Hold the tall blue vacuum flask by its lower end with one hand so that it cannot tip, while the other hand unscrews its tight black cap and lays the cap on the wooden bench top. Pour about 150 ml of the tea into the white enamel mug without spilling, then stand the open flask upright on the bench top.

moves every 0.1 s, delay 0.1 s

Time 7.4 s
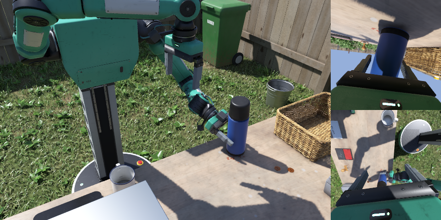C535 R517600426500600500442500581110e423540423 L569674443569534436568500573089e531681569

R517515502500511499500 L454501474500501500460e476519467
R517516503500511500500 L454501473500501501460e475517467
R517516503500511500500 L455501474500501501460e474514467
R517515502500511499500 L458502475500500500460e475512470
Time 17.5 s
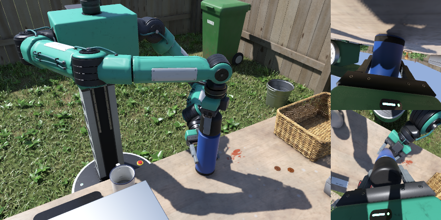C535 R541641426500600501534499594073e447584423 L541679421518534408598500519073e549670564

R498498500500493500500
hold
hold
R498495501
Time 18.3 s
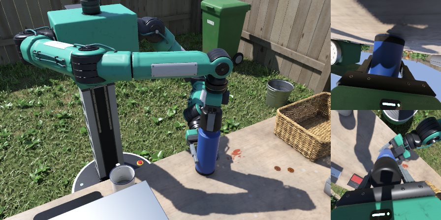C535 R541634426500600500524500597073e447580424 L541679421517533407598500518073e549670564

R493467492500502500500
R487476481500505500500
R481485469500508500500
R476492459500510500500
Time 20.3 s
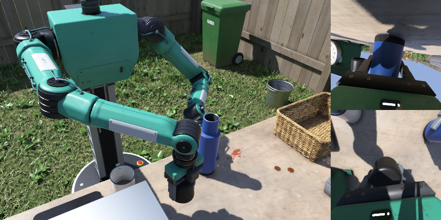C535 R515674379499600500576500565073e427604406 L541679421517533407598500518073e549669564

R498543501
R498532501
R499520501
R499510500
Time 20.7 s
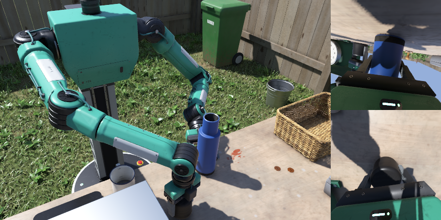C535 R515691380499600500576500565073e430612409 L541679421517533407598501518073e549669564

R498505501
hold
hold
R498499500
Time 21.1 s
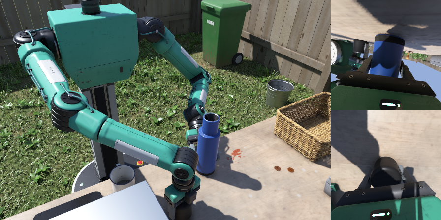C535 R516692380500600500576500565073e430613409 L541679421517533407598500518073e549669564

hold
hold
hold
hold
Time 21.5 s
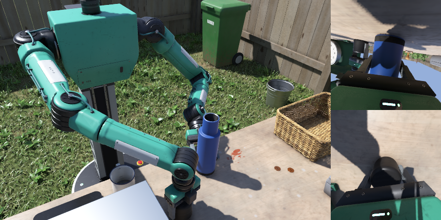C535 R516692380500600500576500565073e430613409 L541679421517533407598500518073e549669564

hold
hold
hold
R499499501500500500527
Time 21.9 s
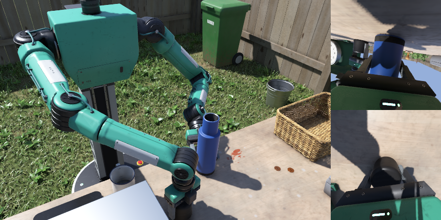C535 R516692379500600500576500565074e430613409 L541679421517533407598500518073e549669564

hold
hold
hold
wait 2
L498499501
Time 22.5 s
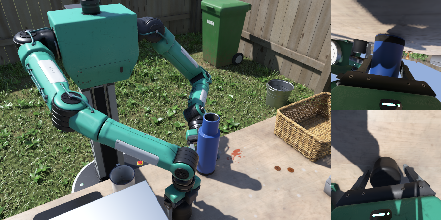C535 R516692380499600500576500565100e430613409 L541679421517533407598500518073e549669564

L498496501
R498497501 L498493500
R497493501 L497486499500500498500
R497486500 L496481499500500497500
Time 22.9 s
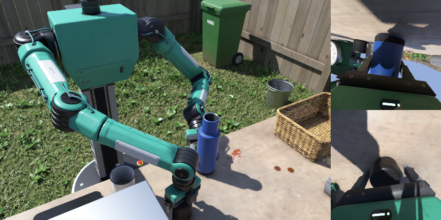C535 R515691379499600500576500565100e430612409 L541676421517534408598499518073e550669563

R498472501 L492482498501500493500
R498458501 L488486497502500490500
R498449501 L484492495502500486500
R498444501500501499500 L482496493503500483500
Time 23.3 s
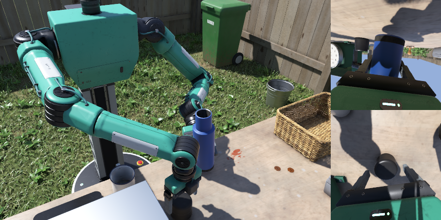C535 R515676379500600500576500565100e427603405 L537672420522534409597484518073e550670558

R499444501 L481499492504500483500
R499443501 L480499492504500483500
R498444501 L481499493503500482500
R498443501 L480499493503500482500e491507480
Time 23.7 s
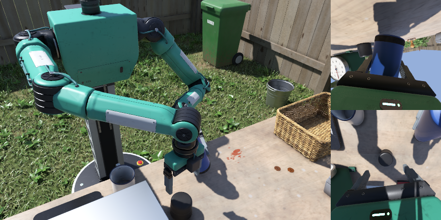C535 R516652379500600500577500564100e425590404 L529673416532532411589458516073e545675550

R498444501 L480499493503500483500e492506479
R499445501 L480499493504500483500
R499448501 L480498493504500482500
R498456501 L480498493503500482500
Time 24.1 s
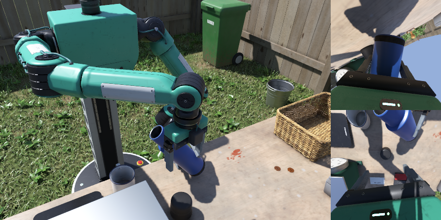C535 R516628379500600500577500564100e425579406 L521673413540528413575435513073e541677542

R498468501 L481499493503500482500
R498481501 L482499493504500483500
R498491501 L487500495504500484500
L492500497503500485500
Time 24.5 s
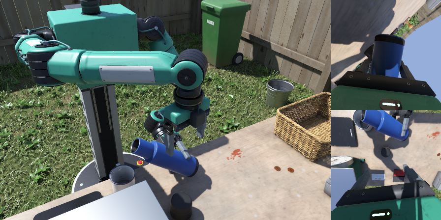C535 R516619379500600500577500564100e426574408 L515673409547522414555417509073e537679535

L498501500502500486500e503497493
R498499501 L501502501503500487500
L503502502502500489500
L503501502502500491500
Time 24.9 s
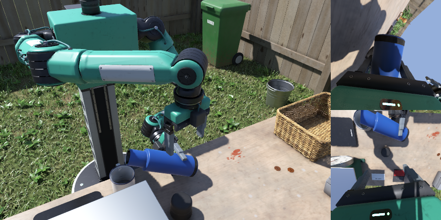C535 R516619379500600500577500564100e426574408 L515675409551515415537407505073e538678533

L501501502501500494500
L500500501500500497500
hold
L499498501500500500500
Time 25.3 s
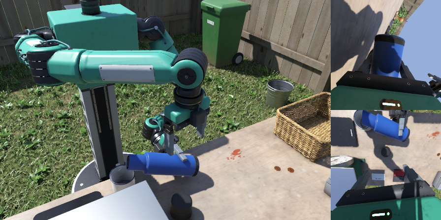C535 R516619379500600500577500564100e426574408 L516676410552513415531405504073e539678533

L499497501500500500500
hold
hold
L499498500
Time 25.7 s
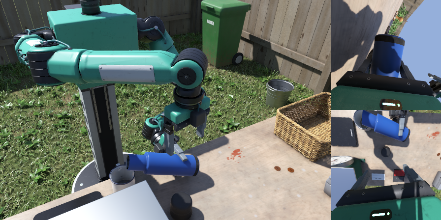C535 R516619379500600500577500564100e426574408 L516676410552514416531405504073e539678533

L499498500500500499500
L499497500500500497500
L499496501500500496500
L499495501501500495500
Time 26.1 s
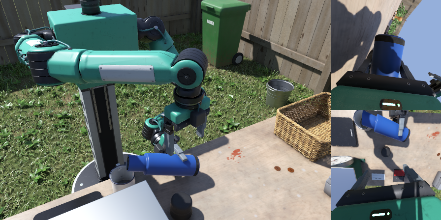C535 R516619379500600500577500564100e426574408 L516675409552512416526404503073e539678533

L499494501501500495500
L499492501501500495500
L500491501501500494500
L500491500501500495500
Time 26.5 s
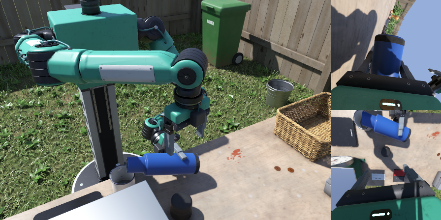C535 R516619379500600500577500564100e426574408 L517673410553509416517402501073e540677532

L499491500500500496500
L498492501500500496500
L498493501500500496500
L499493501500500497500
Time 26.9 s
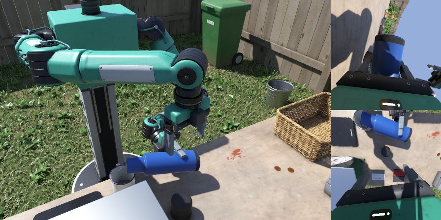C535 R516619379500600500577500564100e426574408 L517671409554507416512401500073e541676531

L499493501501500497500
L498493501
L498493500500500498500e504496495
L498494500500500497500
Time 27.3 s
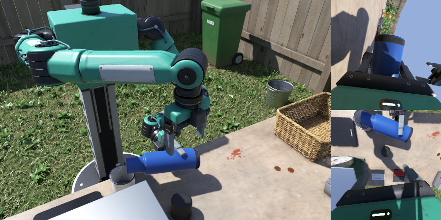C535 R516619379500600500577500564100e426574408 L516668410554506416508400498073e542675530

L499494500500500497500
L499494501500500498500
L498493501500500498500
L498494501500500498500
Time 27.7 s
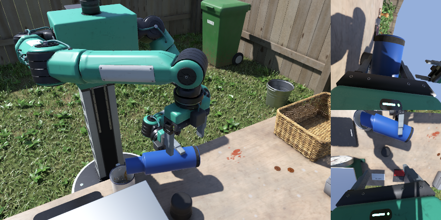C535 R516619379500600500577500564100e426574408 L517667410554504416503400497073e543674529

L498493500500500498500
L498493500500500498500
L497494500500500498500
L498494501500500498500
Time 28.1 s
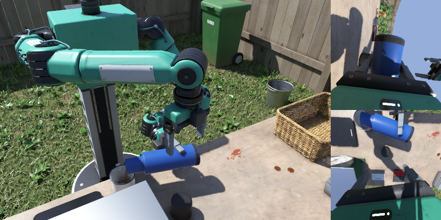C535 R516619379500600500577500564100e426574408 L516665409555503416499400497073e543674529

L498495501
L498496501500500499500
hold
hold
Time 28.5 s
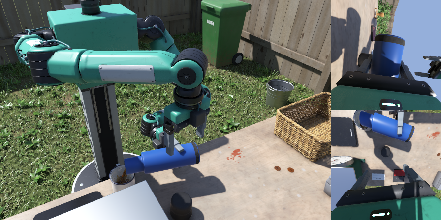C535 R516619379500600500577500564100e426574408 L516664409555502416497400496073e543674528

hold
hold
hold
hold
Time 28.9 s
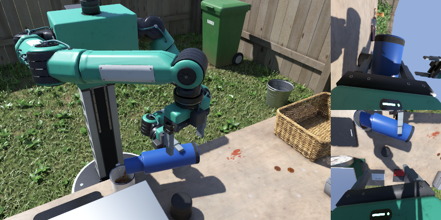C535 R516619379500600500577500564100e426574408 L516664409555502416497400496073e543674528

hold
hold
hold
hold
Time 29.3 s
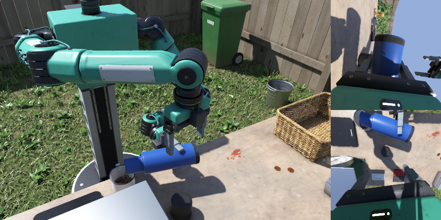C535 R516619379500600500577500564100e426574408 L516664409555502416497400496073e543674528

hold
hold
hold
hold
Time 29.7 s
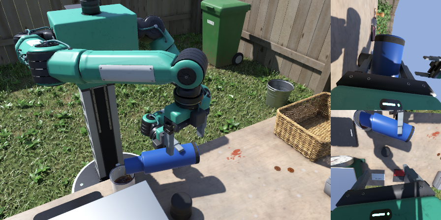C535 R516619379500600500577500564100e426574408 L516664409555502416497400496073e543674528

hold
hold
hold
hold
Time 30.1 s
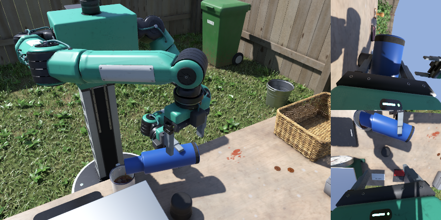C535 R516619379500600500577500564100e426574408 L516664409555502416497400496073e543674528

hold
hold
hold
hold
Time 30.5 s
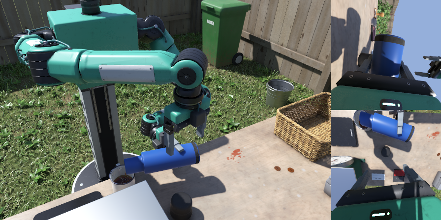C535 R516619379500600500577500564100e426574408 L516664409555502416497400496073e543674528

hold
hold
hold
hold
